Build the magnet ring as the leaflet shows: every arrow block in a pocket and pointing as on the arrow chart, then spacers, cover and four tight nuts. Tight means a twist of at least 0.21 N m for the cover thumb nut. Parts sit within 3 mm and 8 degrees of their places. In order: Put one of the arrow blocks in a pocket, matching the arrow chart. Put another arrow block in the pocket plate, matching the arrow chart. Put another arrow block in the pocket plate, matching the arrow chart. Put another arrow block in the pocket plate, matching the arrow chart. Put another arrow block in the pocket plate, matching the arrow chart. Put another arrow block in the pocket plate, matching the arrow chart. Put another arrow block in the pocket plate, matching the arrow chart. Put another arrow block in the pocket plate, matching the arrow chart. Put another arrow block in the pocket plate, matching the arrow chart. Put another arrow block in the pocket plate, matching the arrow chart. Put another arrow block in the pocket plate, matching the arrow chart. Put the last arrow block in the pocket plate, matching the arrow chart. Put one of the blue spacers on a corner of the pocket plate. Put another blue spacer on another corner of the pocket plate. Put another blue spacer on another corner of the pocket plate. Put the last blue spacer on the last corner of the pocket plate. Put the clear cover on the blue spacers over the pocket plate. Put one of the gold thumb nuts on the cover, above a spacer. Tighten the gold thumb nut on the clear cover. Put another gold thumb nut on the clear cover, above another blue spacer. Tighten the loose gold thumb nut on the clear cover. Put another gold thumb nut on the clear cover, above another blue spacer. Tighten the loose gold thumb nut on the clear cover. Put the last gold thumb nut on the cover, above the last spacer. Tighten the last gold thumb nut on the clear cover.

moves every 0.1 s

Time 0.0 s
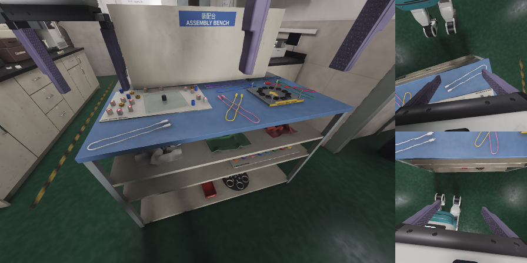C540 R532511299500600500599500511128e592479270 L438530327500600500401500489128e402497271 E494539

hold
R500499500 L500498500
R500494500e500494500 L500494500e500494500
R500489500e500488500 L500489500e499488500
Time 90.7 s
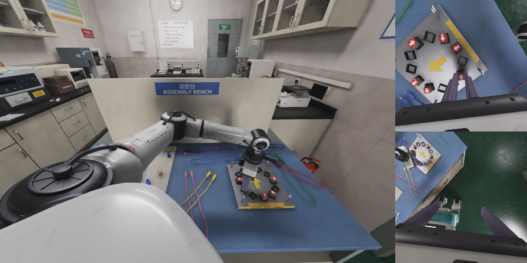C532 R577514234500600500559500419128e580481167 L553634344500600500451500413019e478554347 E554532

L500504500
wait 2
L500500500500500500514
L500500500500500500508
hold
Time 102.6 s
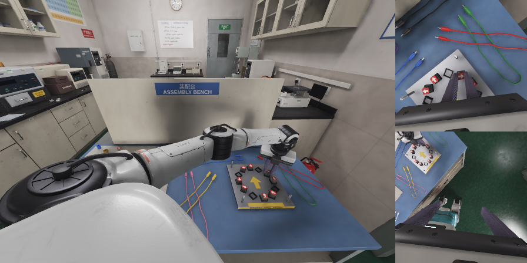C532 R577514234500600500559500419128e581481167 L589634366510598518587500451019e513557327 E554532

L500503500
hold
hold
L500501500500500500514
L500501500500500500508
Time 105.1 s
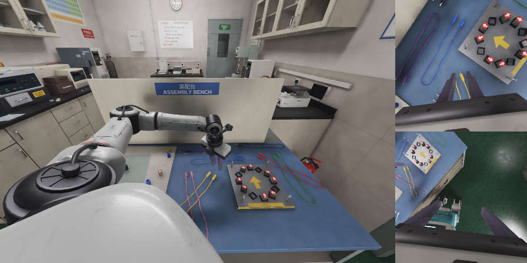C532 R577514234500600500559500419128e581481167 L520624367515598515569500428033e439550347 E554532

L440501501499507500500
L441501501499507501500
L441500501499508501500
L441500501500508500500
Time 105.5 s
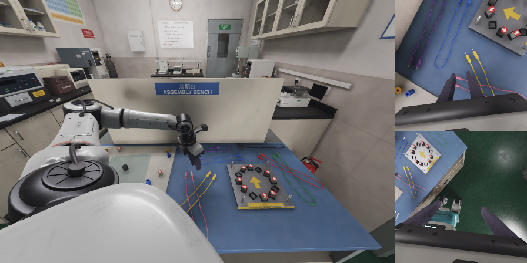C532 R577514234500600500559500419128e581481167 L494624368517598513561500420033e416541337 E554532

L441500501500507500500e460481468
L441500501499507501500
L442500501499507501500
L442501501500507501500
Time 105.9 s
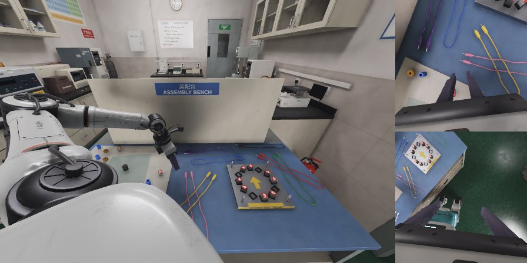C532 R577514234500600500559500419128e581481167 L468624368518598510552500414033e400532322 E554532

L446501501500507500500
L456505501500505500500
L468510501500504500500
L482512501
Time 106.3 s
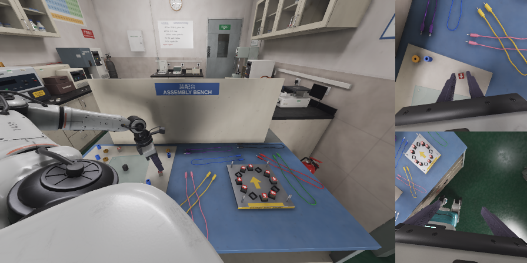C532 R577514234500600500559500419128e581481167 L450627368519598509545499411033e393528312 E554532

L494512500
L499508500
L500503500
hold
hold
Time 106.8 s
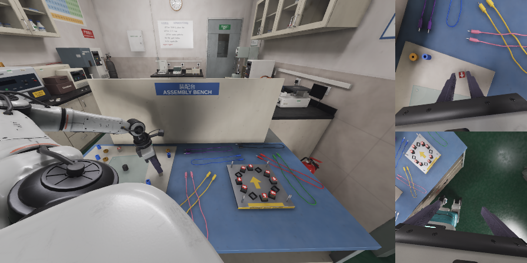C532 R577514234500600500559500419128e581481167 L450630368519598509545500411033e394528313 E554532

L500507500
L501514499e503506506
L501515499e502506505
L501512499
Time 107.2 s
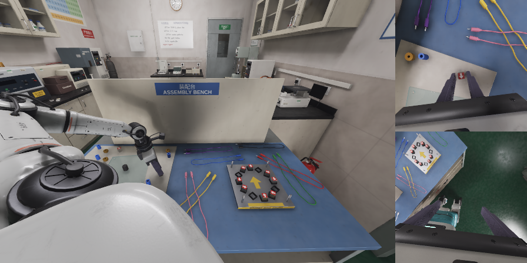C532 R577514234500600500559500419128e581481167 L450635368519598509545499411033e395530314 E554532

L499507499
hold
L500500500
L500500500500500500467
hold
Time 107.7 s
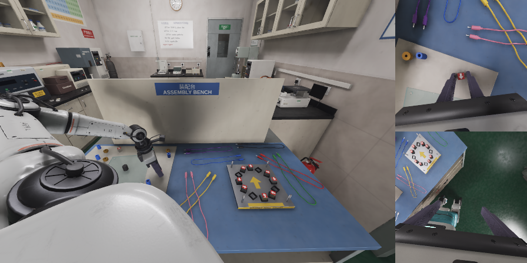C532 R577514234500600500559500419128e581481167 L450637368519598509545500411033e395530315 E554532

hold
hold
hold
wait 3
L500493500
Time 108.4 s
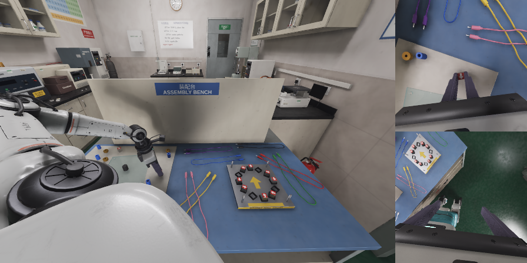C532 R577514234500600500559500419128e581481167 L450637368519598509545500411019e395530315 E554532

L502483500
L507471499
L515465497
L531472495
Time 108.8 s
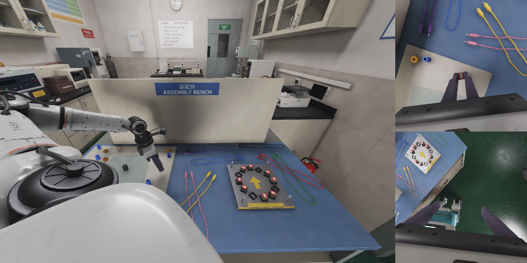C532 R577514234500600500559500419128e581481167 L452627368519598509545500411019e394527312 E554532

L546484493499499500500e511509519
L555494491
L559498491500499500500
L560500490
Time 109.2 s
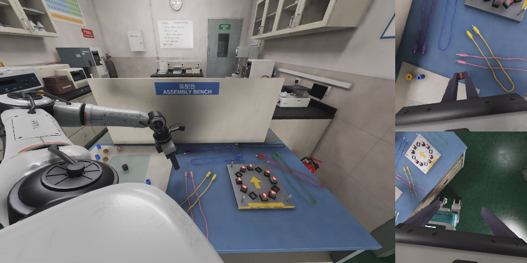C532 R577514234500600500559500419128e580481167 L476621364518598509546499411019e401532323 E554532

L560500490
L559500490500499499500
L559500490
L560500490501499499500
